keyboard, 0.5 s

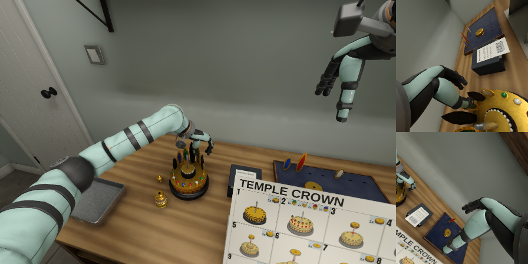R 227 137 270, 0 100 0, 26 0 97, 81, tips 13 -10 103, 18 89 104, 3 90 105. L 6 444 473, 0 100 0, -92 0 -39, 29, tips 13 -18 105, 20 -60 106, 5 -59 106. Base. Head 15 31. Camera 598, -1 59 81, 100 2 0

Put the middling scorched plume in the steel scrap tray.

L> d1 f15 x10 thumb 0 -2 0 index 0 4 0 middle 0 3 0
